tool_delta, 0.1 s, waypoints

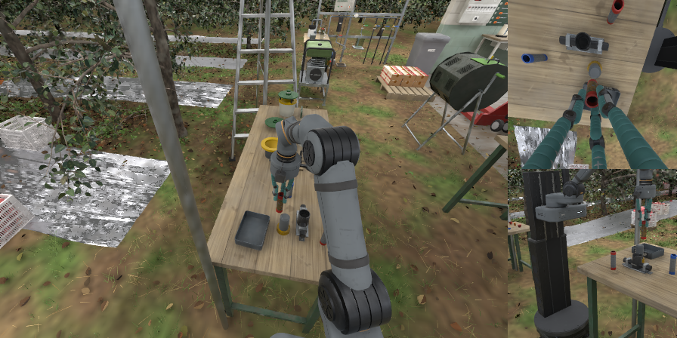R 106 635 570, 0 100 1, 64 1 -77, 26. Base. Camera 847, 0 65 76, 100 0 0

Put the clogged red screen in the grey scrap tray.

R427461506500500500494 B500501500
